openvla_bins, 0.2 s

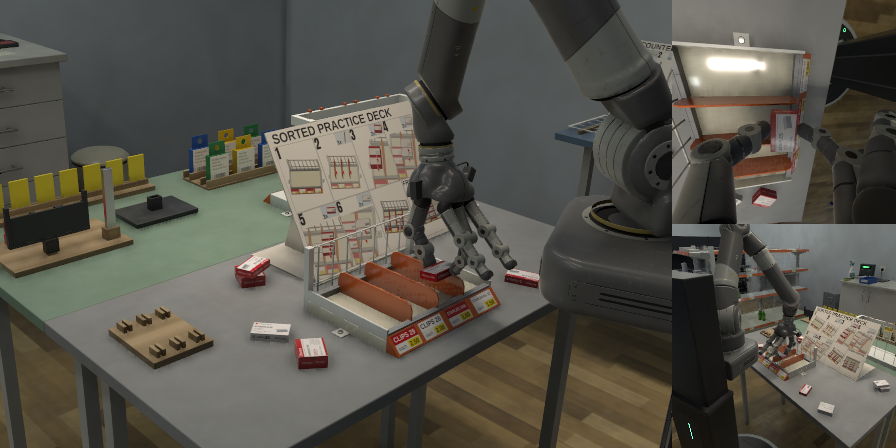R 185 63 1414, 8 97 22, 68 11 -72, 34, tips 0 -30 176, 30 118 163, 0 27 178, -30 114 166. Base. Camera 680, 3 -93 -37

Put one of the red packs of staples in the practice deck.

129 131 130 128 128 129 32 128 128 128 128 128 128 128 128 128 128 128 128 128 128 128
